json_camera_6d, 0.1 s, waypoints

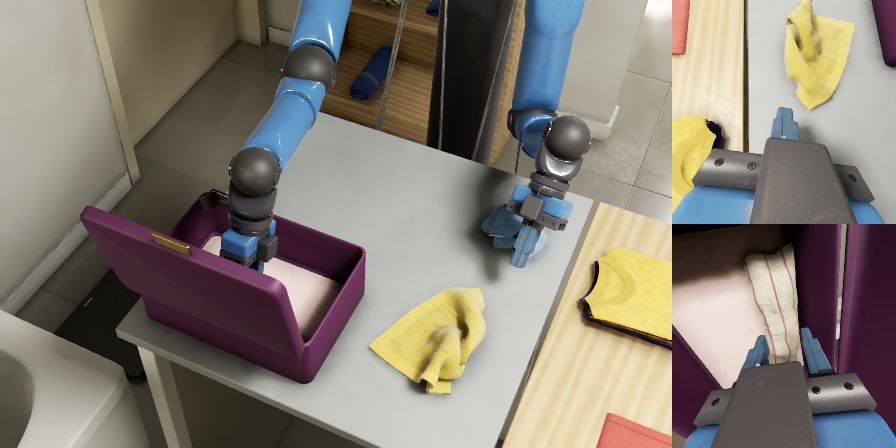R -154 108 1426, -13 85 51, -43 42 -80, 48. L 317 62 1481, -32 93 19, -78 -38 49, 0. Base. Camera 1225, 0 -67 -74
{"right": {"position": [-0.154, 0.108, 1.426], "rotation": [0.892, 0.328, -0.311, -0.432, 0.415, -0.801], "gripper": 0.048}, "left": {"position": [0.317, 0.062, 1.481], "rotation": [-0.529, -0.007, -0.848, -0.785, -0.375, 0.493], "gripper": 0.000}, "base": [0.000, 0.000, 0.000]}

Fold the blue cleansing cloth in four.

{"right": {"position": [-0.153, 0.101, 1.421], "rotation": [0.892, 0.328, -0.311, -0.432, 0.416, -0.800], "gripper": 0.048}, "left": {"position": [0.317, 0.062, 1.481], "rotation": [-0.529, -0.007, -0.848, -0.785, -0.375, 0.493], "gripper": 0.000}, "base": [0.000, 0.000, 0.000]}
